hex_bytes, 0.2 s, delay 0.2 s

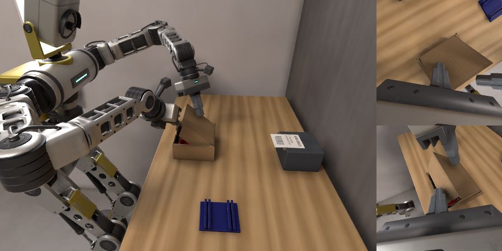R -52 407 713, 36 68 64, 91 -13 -39, 0. L 34 406 772, 25 91 -32, -79 0 -62, 0. Base. Camera 533, -1 51 86, 100 2 0

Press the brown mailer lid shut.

7A17CD83F80B8207B6FFF7C782482D800800800FFF800800800
